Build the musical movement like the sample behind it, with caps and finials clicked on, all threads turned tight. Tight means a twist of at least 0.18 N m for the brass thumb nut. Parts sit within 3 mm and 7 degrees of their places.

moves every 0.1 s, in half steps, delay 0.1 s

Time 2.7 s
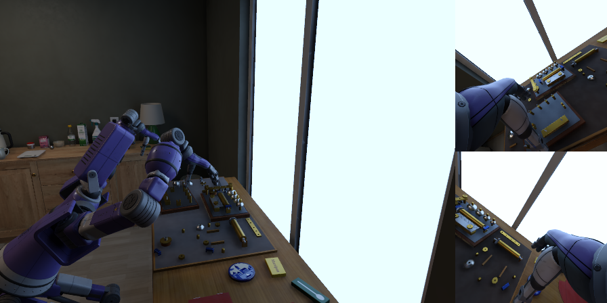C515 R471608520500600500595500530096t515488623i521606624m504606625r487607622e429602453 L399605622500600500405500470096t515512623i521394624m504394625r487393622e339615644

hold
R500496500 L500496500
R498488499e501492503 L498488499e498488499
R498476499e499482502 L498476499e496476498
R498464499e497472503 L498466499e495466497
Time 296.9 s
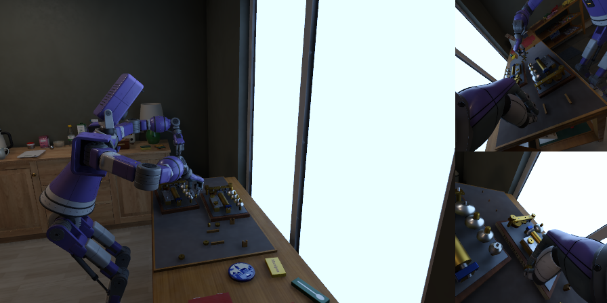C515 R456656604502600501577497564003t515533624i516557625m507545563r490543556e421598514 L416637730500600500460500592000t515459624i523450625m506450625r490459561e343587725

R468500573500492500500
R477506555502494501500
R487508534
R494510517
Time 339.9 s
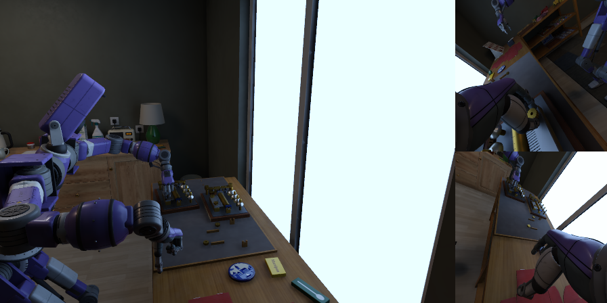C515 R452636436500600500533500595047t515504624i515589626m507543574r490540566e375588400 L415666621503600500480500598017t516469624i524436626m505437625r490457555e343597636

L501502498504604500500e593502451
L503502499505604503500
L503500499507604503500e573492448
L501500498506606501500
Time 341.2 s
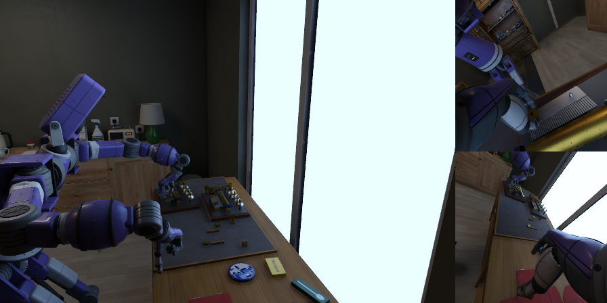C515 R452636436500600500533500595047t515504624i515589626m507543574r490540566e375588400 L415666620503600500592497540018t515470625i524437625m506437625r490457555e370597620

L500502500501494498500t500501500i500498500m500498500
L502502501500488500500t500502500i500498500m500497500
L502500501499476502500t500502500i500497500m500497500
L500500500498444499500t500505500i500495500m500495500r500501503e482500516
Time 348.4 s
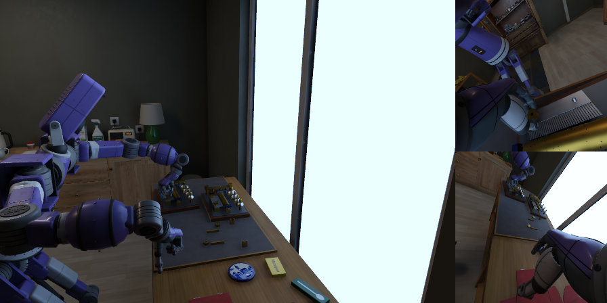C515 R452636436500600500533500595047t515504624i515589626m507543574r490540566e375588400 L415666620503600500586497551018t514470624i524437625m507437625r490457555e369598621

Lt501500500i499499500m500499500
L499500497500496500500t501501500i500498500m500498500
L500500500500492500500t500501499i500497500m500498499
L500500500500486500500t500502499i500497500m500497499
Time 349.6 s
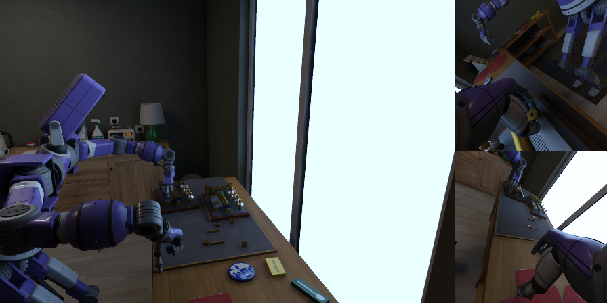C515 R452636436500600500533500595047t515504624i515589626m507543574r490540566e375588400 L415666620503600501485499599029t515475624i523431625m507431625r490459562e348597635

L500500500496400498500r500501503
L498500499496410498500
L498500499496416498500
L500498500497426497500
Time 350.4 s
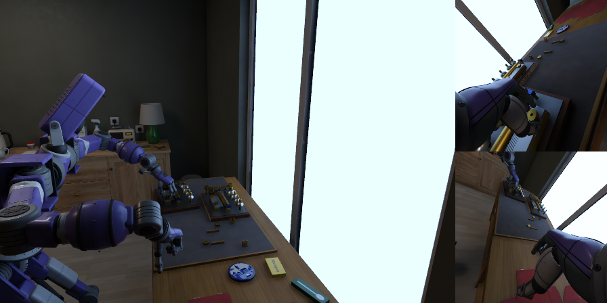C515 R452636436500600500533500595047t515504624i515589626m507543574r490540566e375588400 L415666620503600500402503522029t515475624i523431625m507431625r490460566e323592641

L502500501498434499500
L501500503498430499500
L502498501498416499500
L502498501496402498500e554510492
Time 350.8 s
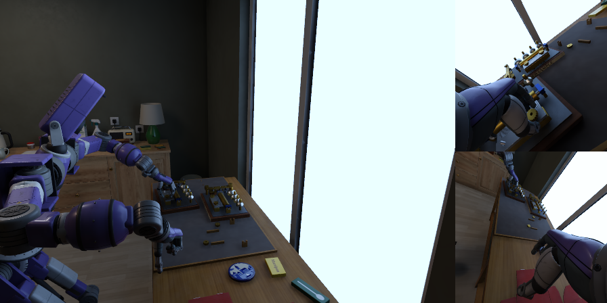C515 R452636436500600500533500595047t515504624i515589626m507543574r490540566e375588400 L415667620502600500404502471029t515475624i523431625m507431625r490460566e323594641

L502500501496398498500
L504500502498396499500
L502502501497394501500
L500500500497394501500e588516466
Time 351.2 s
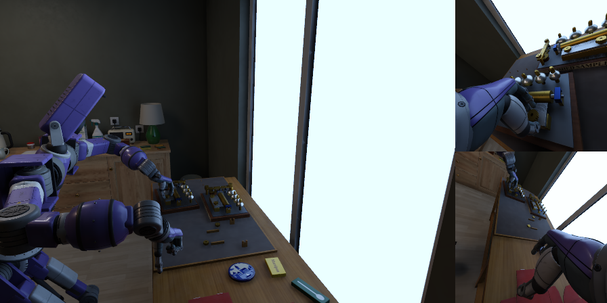C515 R452636436500600500533500595047t515504624i515589626m507543574r490540566e375588400 L415666620504600500451502413029t515475624i523431625m507431625r490460566e337597638

L498500499497396501500
L501500498497396501500t500497500i500502500m500503500
L501502498495396502500t500496500i500503500m500504500e565522459
L501502498497406503500t500496500m500504500
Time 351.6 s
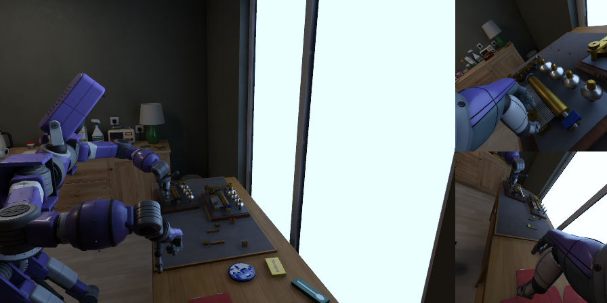C515 R452636436500600500533500595047t515504624i515589626m507543574r490540566e375588400 L415666620504600500528499404027t515474624i523432625m507433625r490460566e354602631

L500500500499446502500t500496500i500503500m500504500
L498500499i500503500m500504500
L498500499500502500500t500501500i500503500m500499500
L500500500500506500500i500503500
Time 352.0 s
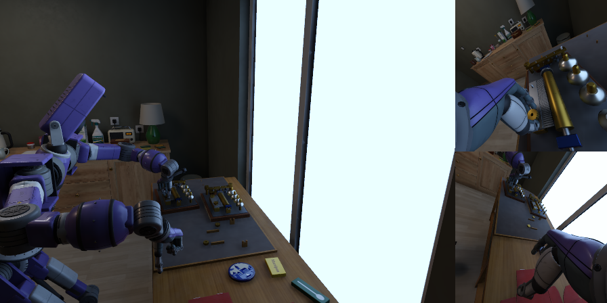C515 R452636436500600500533500595047t515504624i515589626m507543574r490540566e375588400 L415666620503600501558499419021t515472624i523436625m507436625r490460566e361604626

L500500500500514500500t501496499i500500499m499502499
L500500500500528500500t501490498i500502499m499506499r500500498
L500500500502558501500t501491498r500500497e472484522
L500500500503588499500t500494499m500503499
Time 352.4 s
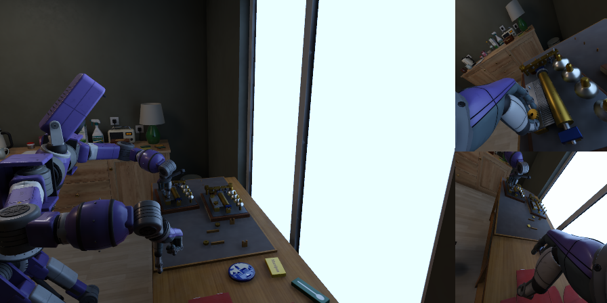C515 R452636436500600500533500595047t515504624i515589626m507543574r490540566e375588400 L415666620503600500543499410019t515471624i524436625m506437625r490460565e359604627

L500500500503602499500t500493498i499503499m500504498r500500497
L500500500504602500500t499491498r500500497e430476538
L500500500504604500500t499490497i499504499m500505498
L500500500502604501500t499488497m500505498r500500497
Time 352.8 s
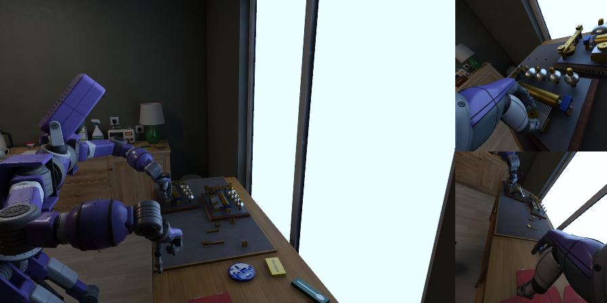C515 R452636436500600500533500595047t515504624i515589626m507543574r490540566e375588400 L415666620503600501469502405018t516470624i523437624m506437625r490460561e347599635

L499500502502602501500t500487496i499505499m500506498
L499500502503604499500r500499497e418476520
L500500500503602499500
L500502500502598501500t499488497r500499498
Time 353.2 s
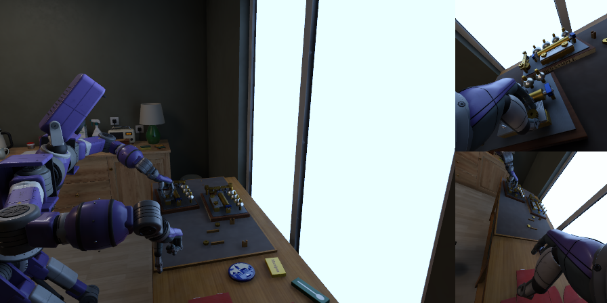C515 R452636436500600500533500595047t515504624i515589626m507543574r490540566e375588400 L415666620503600501411503454018t516469624i523436625m506437625r490459558e329595640

L502500501502582501500
L502500501503566499500
L502500501503560499500m500507497r500499499e502488501
L502500501502560501500
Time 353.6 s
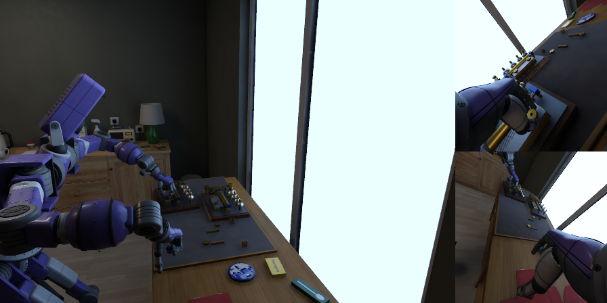C515 R452636436500600500533500595047t515504624i515589626m507543574r490540566e375588400 L415667620503600501401503510018t515469624i523437625m506437625r490459557e322592641

L502500501502558501500
L502500501503558499500
L502500501503560499500
L502502501502574501500
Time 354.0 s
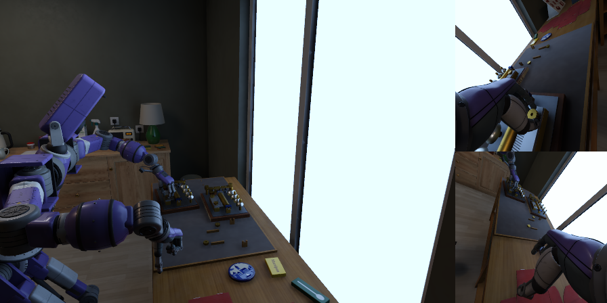C515 R452636436500600500533500595047t515504624i515589626m507543574r490540566e375588400 L415666620503600501414502551018t515470624i523437625m506437625r490458556e325592641

L502502501502586501500
L503500499502596501500
L501500498504602502500t497488497i500505499r500499500
L501502498504606502500
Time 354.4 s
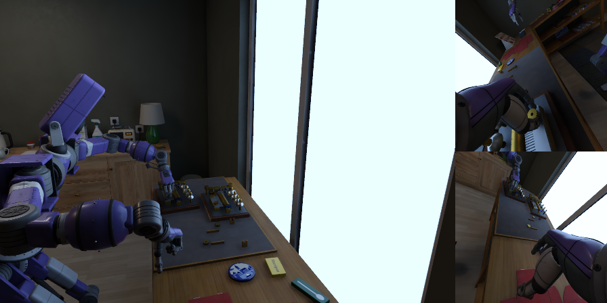C515 R452636436500600500533500595047t515504624i515589626m507543574r490540566e375588400 L415666620504600501463501593018t516470624i523436625m506437625r490458556e336595639

L501502498504608502500e602510455
L501500498505606503500
L501500498505604503500
L501502498505604503500
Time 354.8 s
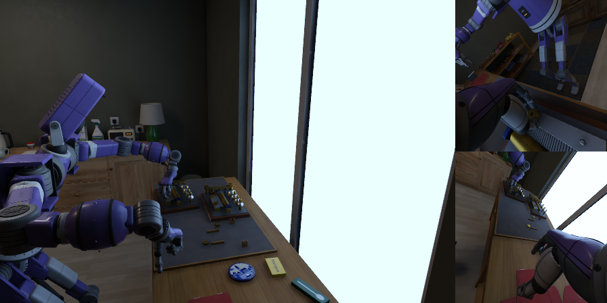C515 R452636436500600500533500595047t515504624i515589626m507543574r490540566e375588400 L415666620505600500540498592017t515470624i524437625m506437625r490457556e356598630

L501502498505604503500e561492453
L499500497505576504500
L499500497503534503500
hold
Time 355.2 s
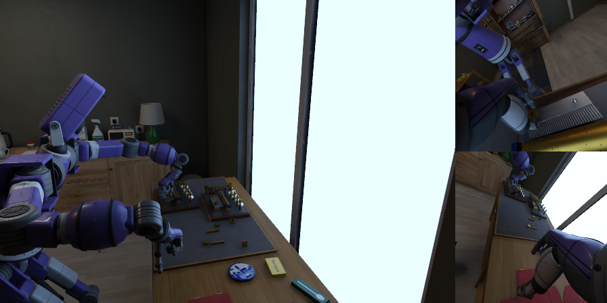C515 R452636436500600500533500595047t515504624i515589626m507543574r490540566e375588400 L415666620504600500586497552018t515470624i524437625m506437625r490457556e368597621

hold
Lt498489496m501506498
L501500498502498501500t499495498i500502499m500502499
L499500497502496501500t500501500i500499500m499500500
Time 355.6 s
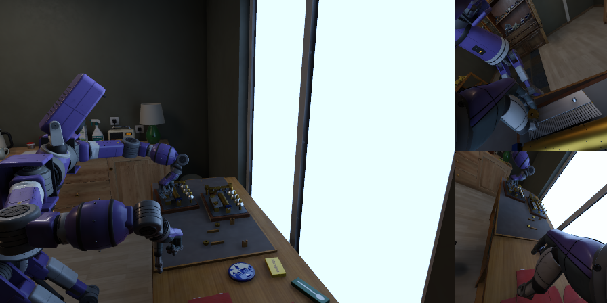C515 R452636436500600500533500595047t515504624i515589626m507543574r490540566e375588400 L415666620504600500586497551018t515470624i524437625m506437625r490457556e369597621

L498500499500494500500m499499500
L500500500500488500500t500501500i500498500m500498500
L500502500500476500500t500501500i500497500m500497500
L500502500497444501500t500504500i500496500m500496500
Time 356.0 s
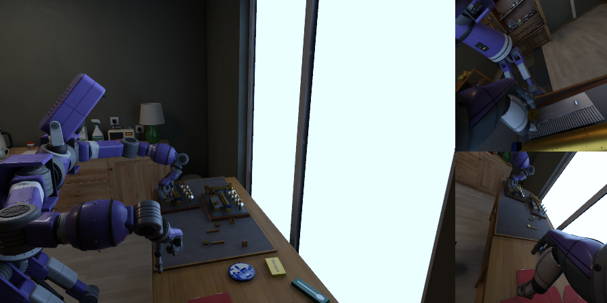C515 R452636436500600500533500595047t515504624i515589626m507543574r490540566e375588400 L415666620504600501582497557022t515472624i524435625m505435625r490457556e368597622

L500500500496414500500i500496500
L497500501496400498500i500499500r500500501e435498549
L497500501496396498500i500499500r500502505
L499498502496396500500m501499500r500501505
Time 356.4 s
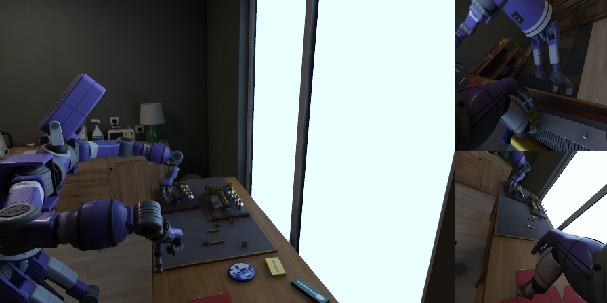C515 R452636436500600500533500595047t515504624i515589626m507543574r490540566e375588400 L415667620504600501532498595029t515475625i524431625m505432625r490457556e359598628

L499498502496396500500r500501505
L498500499496396498500r500501505e401484538
L498500499496398498500r500501504
L498500499495406497500r500501503
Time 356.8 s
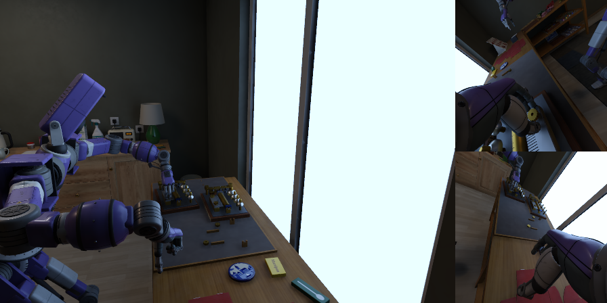C515 R452636436500600500533500595047t515504624i515589626m507543574r490540566e375588400 L415667620502600501456500590030t515476625i524431625m506431625r490459563e340597638

L500500500496414498500
L500500500498422499500
L499498497497432497500r500500501
L499498497496440498500e479486503
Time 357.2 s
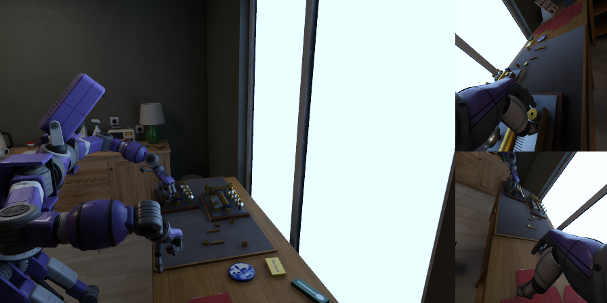C515 R452636436500600500533500595047t515504624i515589626m507543574r490540566e375588400 L415667620503600501411502546030t515476625i524431625m506431625r490460565e326593641

L498500499497442501500
L500500500498438499500
L500500500498434499500
L502500501498434499500
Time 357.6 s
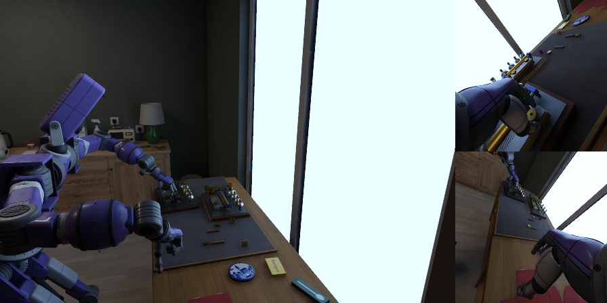C515 R452636436500600500533500595047t515504624i515589626m507543574r490540566e375588400 L415667620503600500400503503030t515476625i524431625m506431625r490460566e322592641

L502500501498424499500
L502500501496408498500
L503498499496398498500
L503500499498394499500e584516481
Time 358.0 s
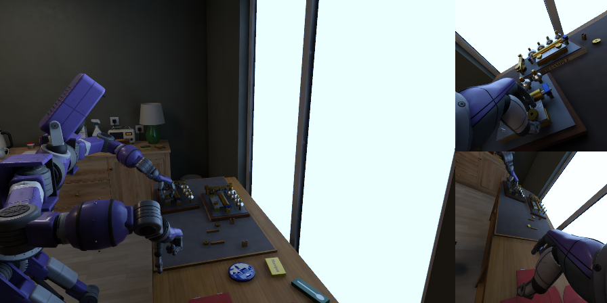C515 R452636436500600500533500595047t515504624i515589626m507543574r490540566e375588400 L415667620503600500417502444030t515476625i524431625m506431625r490460566e327595641

L502500501498394499500
L501500503497396501500
L498502499497394503500e586522462
L499502497497398501500t500498500m500501500
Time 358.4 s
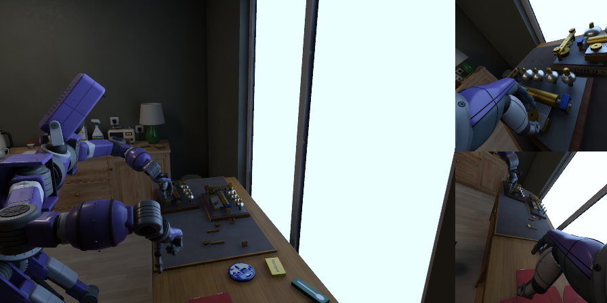C515 R452636436500600500533500595047t515504624i515589626m507543574r490540566e375588400 L415666620504600500482501402030t515476625i524431625m506431625r490460566e345599636

L501500498497396501500t500494500i500504500m500505500
L500502500495396502500e560520460
L500502500497428501500t500495500m500505500
L500500500t500500499i499504500m500505500
